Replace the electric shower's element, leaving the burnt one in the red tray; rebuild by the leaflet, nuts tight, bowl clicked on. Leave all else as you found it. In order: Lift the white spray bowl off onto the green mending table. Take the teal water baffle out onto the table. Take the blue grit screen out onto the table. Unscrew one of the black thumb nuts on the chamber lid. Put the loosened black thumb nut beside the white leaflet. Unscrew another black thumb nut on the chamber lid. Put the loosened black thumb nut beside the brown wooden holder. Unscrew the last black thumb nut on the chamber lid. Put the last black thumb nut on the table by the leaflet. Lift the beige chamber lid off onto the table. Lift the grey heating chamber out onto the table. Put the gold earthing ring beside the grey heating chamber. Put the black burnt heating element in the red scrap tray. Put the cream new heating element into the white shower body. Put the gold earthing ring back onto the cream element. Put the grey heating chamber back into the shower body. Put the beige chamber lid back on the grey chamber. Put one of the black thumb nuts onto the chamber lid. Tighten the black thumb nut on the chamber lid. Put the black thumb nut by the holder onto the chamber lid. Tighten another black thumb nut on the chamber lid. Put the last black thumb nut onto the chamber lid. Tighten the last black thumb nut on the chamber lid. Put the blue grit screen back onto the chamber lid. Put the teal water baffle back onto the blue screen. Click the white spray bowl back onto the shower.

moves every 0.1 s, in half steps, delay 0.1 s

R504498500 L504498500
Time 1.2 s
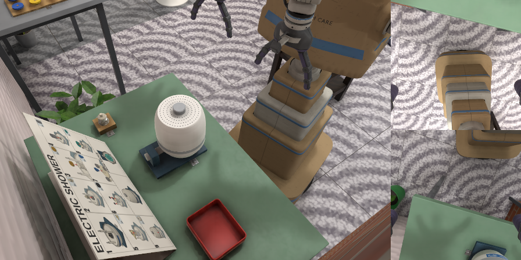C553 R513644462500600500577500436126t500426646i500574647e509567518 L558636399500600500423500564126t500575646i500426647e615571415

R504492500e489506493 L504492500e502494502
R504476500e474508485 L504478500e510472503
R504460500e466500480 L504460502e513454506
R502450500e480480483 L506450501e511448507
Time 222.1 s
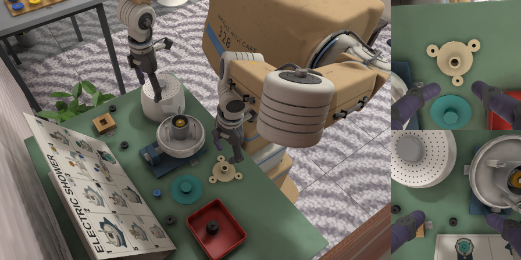C553 R463656405500600499557499418068t500457646i500542646e451567456 L523681362500600500556500417034t500526646i500475646e534581320

R415500566e471508569 L504556502
R424504557 L502538500
R451512538 L504518500
R475518521 L504506500
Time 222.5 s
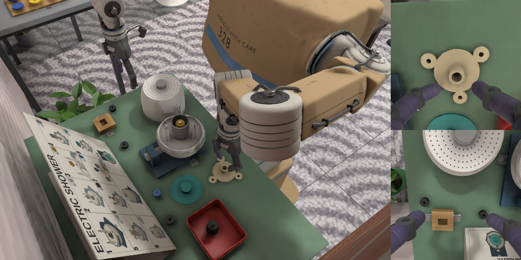C553 R447657417501600499556499417068t500457646i500542646e445569469 L523691363500600500556500417034t500526646i500475646e531590320

R493512507
hold
hold
hold
hold
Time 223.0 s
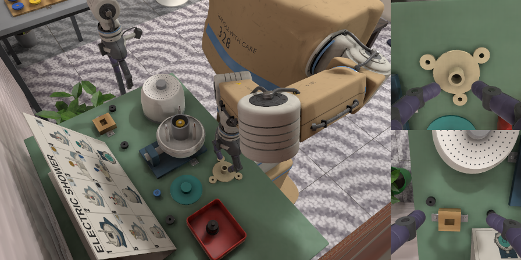C553 R446659418500600499556499417068t500457646i500542646e444570469 L523691363500600500556500417034t500526646i500475646e531590320

hold
R506496499
hold
hold
hold
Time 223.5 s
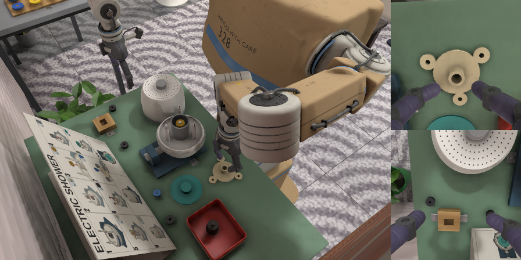C553 R446659417500600500556499417068t500457646i500542646e445570469 L523691363500600500556500417034t500526646i500475646e531590320

R502498500502500500500t500512500i500488500 L502514500500492500500
L500530500500484500500
Rt500512500i500488500 L500538502
Rt500501500i500499500 L502534502
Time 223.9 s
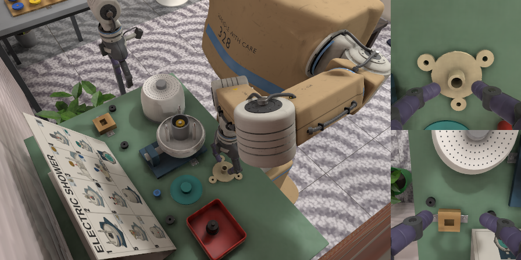C553 R446659417500600500556500417049t500468646i500533646e445570468 L523695362500600500562500422034t500526646i500475646e530593320

Rt500506499i500491499 L504522500
Rt500505500i500496500
Ri500496500 L502498500
Rt500503500i500496500
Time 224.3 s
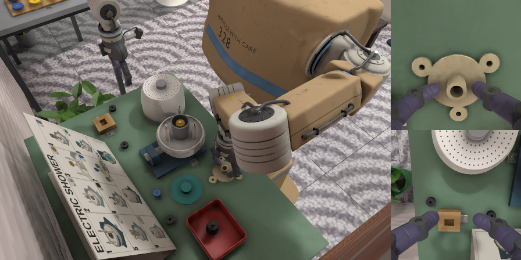C553 R446659417500600500556500417036t500474646i500526646e445570468 L523700362500600500562500422034t500526646i500475646e529598320

Rt500501500i500498500 Lt500495500i500505500
Rt500507498i500490498 Lt500498500i500502500
Rt500499500i500500501 Lt500492498i500512497
Lt500496500i500504500
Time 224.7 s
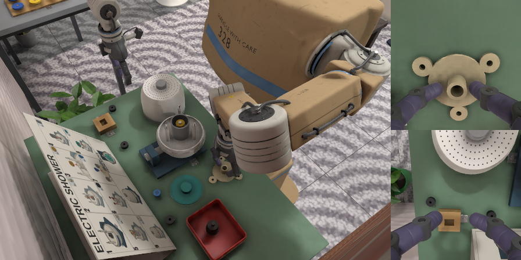C553 R446659417500600500556500417025t500479645i500520645e445570468 L523699363500600500562500422026t500522645i500479646e529598320

Ri500504501 Li500503501
Lt500501501i500500501
Lt500492497i500513495
Lt500482493i500526488
Lt500479491i500529486
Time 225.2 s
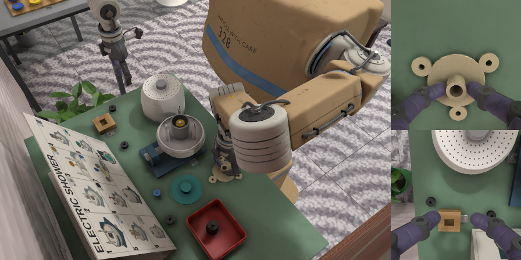C553 R446659417500600500556500417033t500475646i500524647e445570468 L523699363500600500562500422017t500518645i500484645e529598320

hold
Lt500483493i500524489
Lt500489496i500515494
Lt500492497i500511496
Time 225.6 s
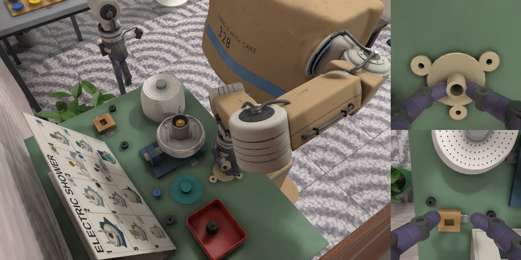C553 R446659417500600500556500417033t500475646i500524647e445570468 L523699363500600500562500422014t500517645i500485645e529598320

L502494500
L502476500
L502454502
L502426502
